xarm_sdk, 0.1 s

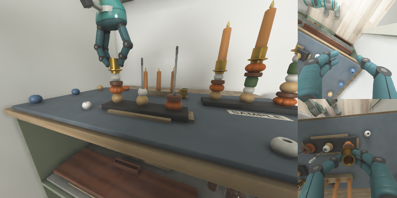R 507 72 159, -1 -1 -100, 44 90 -1, 21, tips 0 -19 145, 12 20 146, -12 20 146. L 405 341 187, 0 0 -100, -9 100 0, 42, tips 0 30 146, 12 -29 146, -12 -29 147. Base. Head -4 16. Camera 185 -6 130, 96 -7 -27, -7 -100 0
right.set_servo_cartesian([507.5, 71.8, 158.7, -179.2, -0.4, 154.2])
right.set_gripper_position(145)
right.move_thumb(0.0, -18.7, 144.9)
right.move_index(11.5, 19.6, 146.3)
right.move_middle(-11.5, 20.2, 146.1)
left.set_servo_cartesian([404.6, 340.7, 187.3, -179.8, -0.2, -174.6])
left.set_gripper_position(285)
left.move_thumb(0.0, 30.4, 145.6)
left.move_index(11.5, -29.2, 146.4)
left.move_middle(-11.5, -28.9, 146.7)
base.move(0.0, 0.0, 0.0)
head.move(-4.0, 15.6)

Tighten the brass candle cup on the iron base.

right.set_servo_cartesian([507.6, 70.8, 157.6, -179.0, -0.4, 154.4])
right.set_gripper_position(176)
right.move_thumb(0.0, -21.7, 144.9)
right.move_index(11.5, 22.6, 146.3)
right.move_middle(-11.5, 23.2, 146.1)
left.set_servo_cartesian([405.0, 340.3, 187.3, -179.9, -0.2, -174.7])
left.set_gripper_position(289)
left.move_thumb(0.0, 30.9, 145.5)
left.move_index(11.5, -29.3, 146.3)
left.move_middle(-11.5, -29.0, 146.6)
base.move(-0.1, -0.1, 0.0)
